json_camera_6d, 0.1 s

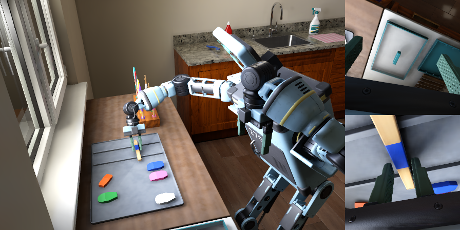R -181 172 1569, 16 99 0, 97 -16 17, 27. L 244 77 933, 6 88 47, 38 41 -83, 110. Base. Camera 903, -6 -88 -47
{"right": {"position": [-0.181, 0.172, 1.569], "rotation": [-0.171, 0.023, 0.985, 0.973, -0.155, 0.173], "gripper": 0.027}, "left": {"position": [0.244, 0.077, 0.933], "rotation": [0.921, -0.226, 0.316, 0.384, 0.413, -0.826], "gripper": 0.110}, "base": [0.000, 0.000, 0.000]}

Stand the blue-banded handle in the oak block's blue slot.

{"right": {"position": [-0.180, 0.178, 1.569], "rotation": [-0.171, 0.023, 0.985, 0.973, -0.155, 0.173], "gripper": 0.027}, "left": {"position": [0.245, 0.077, 0.933], "rotation": [0.922, -0.226, 0.316, 0.384, 0.413, -0.826], "gripper": 0.110}, "base": [0.000, 0.000, 0.000]}
